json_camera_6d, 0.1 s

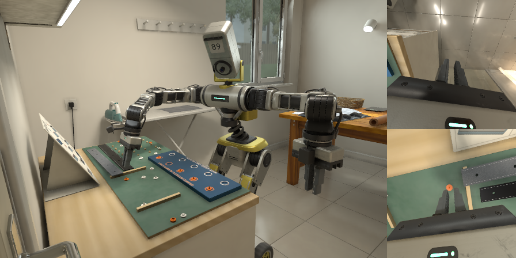R -278 142 973, -20 98 8, -58 -18 79, 14. L 313 153 621, 4 97 25, 42 21 -88, 14. Base. Camera 1245, -4 -97 -25
{"right": {"position": [-0.278, 0.142, 0.973], "rotation": [-0.789, -0.111, -0.604, -0.582, -0.180, 0.793], "gripper": 0.014}, "left": {"position": [0.313, 0.153, 0.621], "rotation": [0.907, -0.136, 0.397, 0.419, 0.211, -0.883], "gripper": 0.014}, "base": [0.000, 0.000, 0.000]}

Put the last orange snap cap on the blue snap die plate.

{"right": {"position": [-0.286, 0.162, 0.962], "rotation": [-0.788, -0.164, -0.594, -0.568, -0.182, 0.803], "gripper": 0.014}, "left": {"position": [0.313, 0.153, 0.621], "rotation": [0.907, -0.135, 0.399, 0.420, 0.212, -0.883], "gripper": 0.014}, "base": [0.000, 0.000, 0.000]}
